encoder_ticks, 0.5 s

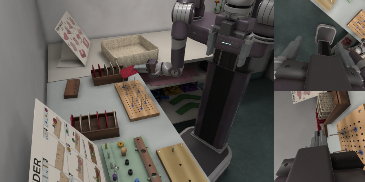R joints -25 50 83 55 89 -78 90, 338 -301 135, 40 -89 -21, -23 13 -96, 4. L joints 1 11 13 102 0 54 -1, 428 198 419, 0 0 -100, 0 -100 0, 94. Torso joints 866. Base. Camera 1049 457 718, -56 -59 -58, -73 68 1
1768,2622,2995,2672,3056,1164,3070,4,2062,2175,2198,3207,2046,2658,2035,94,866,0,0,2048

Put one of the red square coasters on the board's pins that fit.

1684,2862,2901,2488,3147,1060,3131,0,2063,2176,2198,3206,2047,2659,2034,94,866,0,0,2048
